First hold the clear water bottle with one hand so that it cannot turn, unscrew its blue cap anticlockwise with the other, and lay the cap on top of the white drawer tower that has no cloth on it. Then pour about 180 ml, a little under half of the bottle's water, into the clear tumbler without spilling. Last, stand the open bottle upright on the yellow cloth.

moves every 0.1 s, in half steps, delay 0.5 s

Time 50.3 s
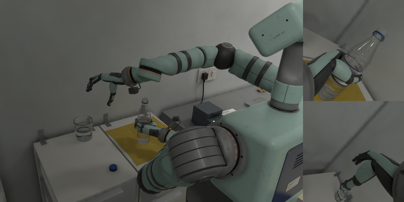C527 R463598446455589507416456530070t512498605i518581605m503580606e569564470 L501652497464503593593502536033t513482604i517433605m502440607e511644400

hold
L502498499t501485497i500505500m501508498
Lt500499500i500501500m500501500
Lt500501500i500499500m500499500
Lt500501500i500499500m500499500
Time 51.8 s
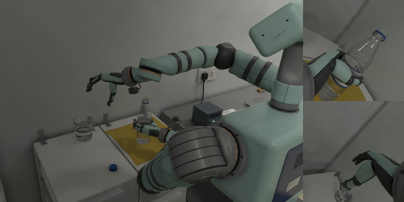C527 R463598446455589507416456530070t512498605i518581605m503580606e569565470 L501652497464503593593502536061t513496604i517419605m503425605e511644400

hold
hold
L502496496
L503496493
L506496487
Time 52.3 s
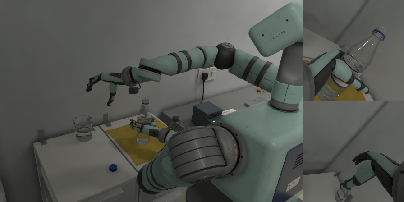C527 R463598446455589507416455530070t512498605i518581605m503580606e569564470 L501652497464503593593502536080t512511603i518411604m503410605e511644400

L510496479
L514496470
L517496460
L520494454
L523494444e497522459
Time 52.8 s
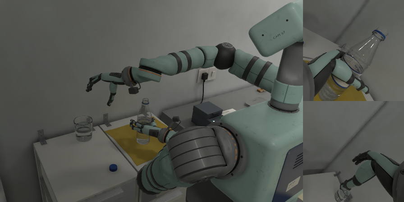C527 R463598446455589507416455530070t512498605i518581605m503580606e569564470 L501652496464503593593502536080t512511603i518411604m503410605e511645398

L527496435e500524452
L529496431e507526445
L527494432e510524446
L526494438
L522496453
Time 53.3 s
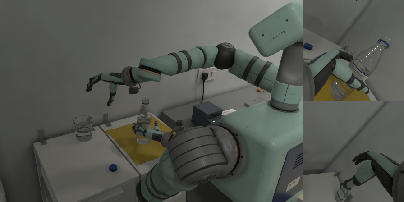C527 R463598446455589507416455530070t512498605i518581605m503580606e569565470 L506651484464504593593502536080t512511603i518411604m503410605e510650389

L515498471
L507498488
hold
L502498499501500502500
hold
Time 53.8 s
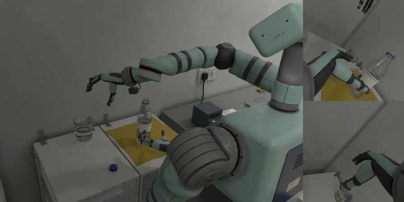C527 R463598446455589507416455530070t512498605i518581605m503580606e569565470 L513651467464503593593502536080t512511603i518411604m503410605e513656374

L503496498
hold
hold
hold
hold
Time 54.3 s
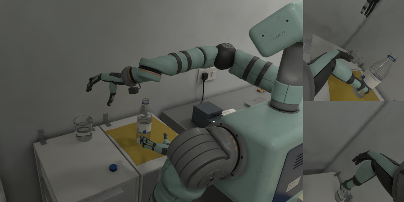C527 R463598446455589507416456530070t512498605i518581605m503580606e569565470 L513651466464503593593502536080t512511603i518411604m503410605e513657373

hold
hold
hold
hold
hold
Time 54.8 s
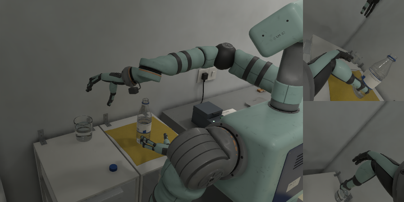C527 R463598446455589507416455530070t512498605i518581605m503580606e569565470 L513651465464503593593502536080t512511603i518411604m503410605e513657373

hold
hold
hold
hold
hold
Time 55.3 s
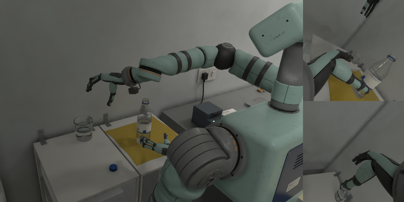C527 R463598446455589507416456530070t512498605i518581605m503580606e569565470 L513651465464503593593502536080t512511603i518411604m503410605e513657373

hold
hold
hold
hold
hold
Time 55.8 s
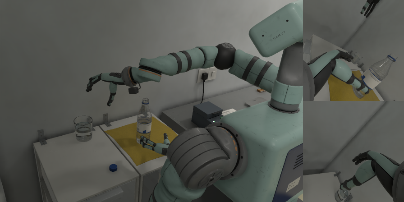C527 R463598446455589507416456530070t512498605i518581605m503580606e569565470 L513651465464503593593502536080t512511603i518411604m503410605e513657373

done
